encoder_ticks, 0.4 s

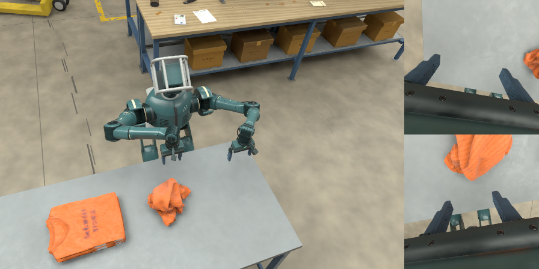R joints 125 29 -96 89 -59 102 -118, 430 -115 1067, -1 0 -100, 0 -100 0, 73. L joints 112 38 -84 76 -77 113 -139, 506 239 1055, 0 0 -100, 0 -100 0, 110. Torso joints 266. Base. Camera 1332 -424 2407, -58 30 -76, 36 93 9
3475,2381,960,3065,1379,3213,704,73,3328,2481,1089,2909,1174,3334,469,110,266,0,0,2048

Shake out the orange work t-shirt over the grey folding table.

3387,2295,929,2999,1314,3135,701,62,3328,2481,1089,2909,1174,3333,469,110,266,0,0,2048
